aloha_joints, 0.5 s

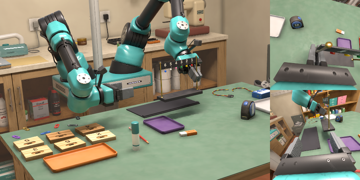R joints 14 60 62 65 92 56, 717 -210 931, -2 100 1, 100 2 1, 84. L joints -14 48 85 81 -25 93, 780 85 947, 79 2 -62, 2 -100 -1, 5. Camera 2222 -937 1401, -86 44 -27, 47 88 -5
[-0.242, 0.843, 1.479, 1.410, -0.435, 1.625, 0.05, 0.242, 1.039, 1.074, 1.141, 1.609, 0.976, 0.89]

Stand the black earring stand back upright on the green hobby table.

[-0.160, 0.962, 1.367, 1.298, -0.370, 1.692, 0.00, 0.243, 1.040, 1.074, 1.141, 1.610, 0.975, 0.89]
